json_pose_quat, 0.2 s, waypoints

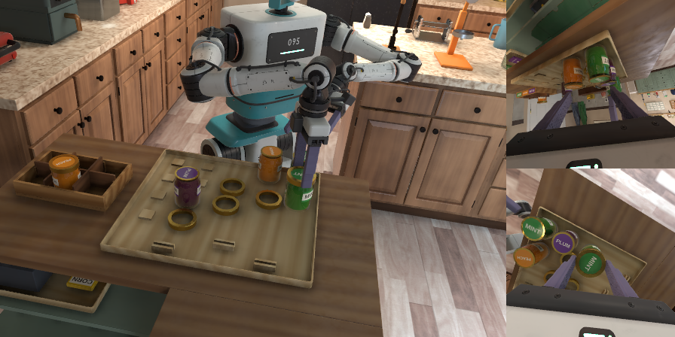R 547 -280 1052, 0 0 -100, 90 -44 0, 71. L 386 -132 1045, 30 -83 -47, 94 34 0, 95. Base. Camera 1176 -938 1636, -66 52 -54, 58 81 8
{"right": {"position": [0.547, -0.280, 1.052], "rotation": [0.000, -0.850, -0.527, 0.002], "gripper": 0.071}, "left": {"position": [0.386, -0.132, 1.045], "rotation": [0.421, 0.492, 0.703, -0.294], "gripper": 0.095}, "base": [0.000, 0.000, 0.000]}

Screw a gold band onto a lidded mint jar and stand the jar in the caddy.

{"right": {"position": [0.541, -0.277, 1.100], "rotation": [0.001, -0.818, -0.575, -0.002], "gripper": 0.062}, "left": {"position": [0.385, -0.132, 1.045], "rotation": [0.422, 0.493, 0.702, -0.294]}}
